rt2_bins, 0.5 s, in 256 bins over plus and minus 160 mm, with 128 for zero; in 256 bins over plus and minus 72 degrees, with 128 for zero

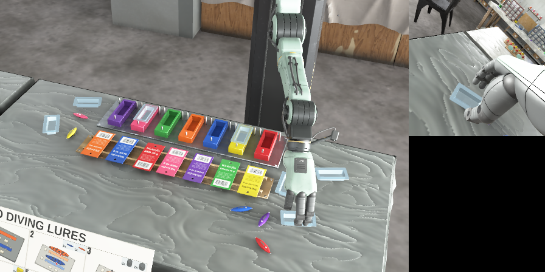R 726 267 51, 3 1 -100, 95 30 3, 60, tips 19 16 149, 31 95 150, 9 96 150, -13 49 79. Base. Camera 1788 377 1113, -74 -27 -62, -36 93 2

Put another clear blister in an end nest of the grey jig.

0 129 127 112 128 128 127 121 128 128 128 128 128 128 128 128 128 128 128 128 128 128 128
